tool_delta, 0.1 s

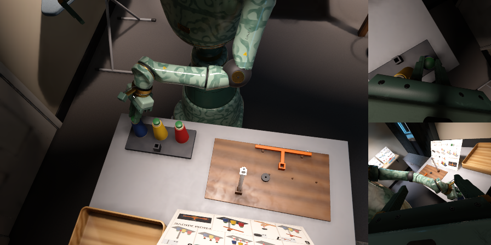R -300 504 670, 65 40 -64, -75 23 -62, 110. L -276 881 522, -39 87 -30, -58 2 81, 24. Base. Camera 1020, -9 87 48, 99 10 0

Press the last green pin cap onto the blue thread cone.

R500499500 L502500498500500500476 B500500500
